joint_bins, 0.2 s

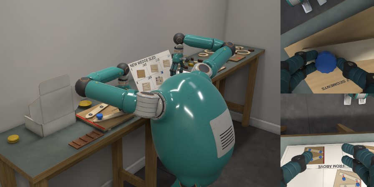R joints 137 119 -99 127 111 -99 -54, 318 -398 168, 0 0 -100, 0 100 0, 49, tips 0 -34 146, 12 32 147, -12 32 147. L joints 107 42 -72 109 -85 91 151, 406 12 61, -1 0 -100, 49 87 -1, 29, tips 0 23 145, 12 -23 147, -12 -24 146. Torso joints 435. Base. Camera -727 1209 865, 59 -70 -40, -76 -64 0

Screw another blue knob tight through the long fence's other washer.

128 128 128 128 128 128 128 99 128 128 128 128 128 128 128 128 128 126 126 130 127 126 131 40 28 128 124 127 128 132 127 128 131 127 128 128 128 128
